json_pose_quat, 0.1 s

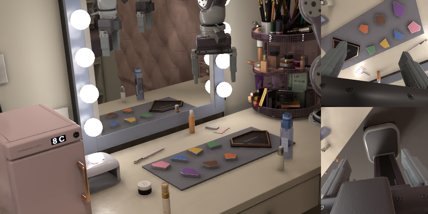R 350 39 285, 0 0 -100, 0 -100 0, 94. L 351 455 274, 0 0 -100, 0 100 0, 94. Base. Camera -968 509 640, 94 8 -32, 6 -100 -7
{"right": {"position": [0.350, 0.039, 0.285], "rotation": [0.001, 1.000, 0.000, -0.002], "gripper": 0.094}, "left": {"position": [0.351, 0.455, 0.274], "rotation": [0.002, 0.000, -1.000, 0.001], "gripper": 0.094}, "base": [0.000, 0.000, 0.000]}

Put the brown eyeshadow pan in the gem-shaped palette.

{"right": {"position": [0.350, 0.038, 0.285]}, "left": {"position": [0.351, 0.454, 0.275]}, "base": [0.015, 0.011, -0.060]}
